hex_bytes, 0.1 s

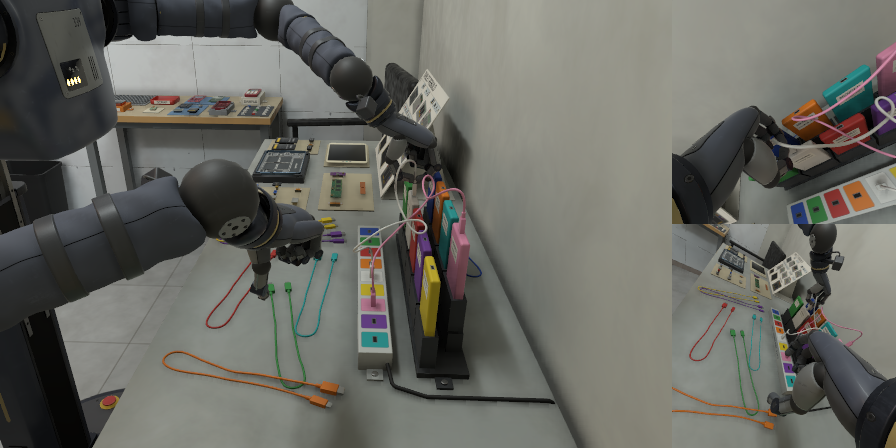R -71 352 580, 1 97 24, 45 -22 86, 44, tips 15 7 120, 15 87 121, 7 43 74, -10 40 66, -21 39 60. L 148 344 881, 9 100 1, -100 9 0, 0, tips 18 -38 106, 19 -53 109, 7 -45 63, -10 -43 56, -22 -42 51. Base. Camera 1265, 0 44 90, 100 -1 0

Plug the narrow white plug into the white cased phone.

8008008008008008008AC800800800800800800800800800800800800800800800800800800800800800FFF800800800800800800800800800800800800800800800800800800
